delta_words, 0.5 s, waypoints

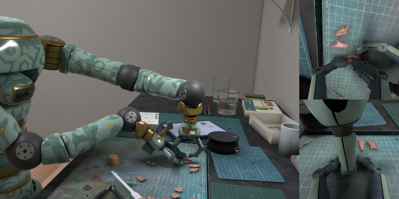R 89 330 688, 81 59 -8, -10 0 -100, 26, tips 0 -19 96, 0 18 97. L 107 325 683, -1 100 -7, -99 -1 10, 6, tips 0 9 84, 0 -7 84. Camera 1081, 1 24 97, 100 -2 0

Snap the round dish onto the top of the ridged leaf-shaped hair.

R right 0 close 26t500507499i500491498 L close 6t500498499i500503498
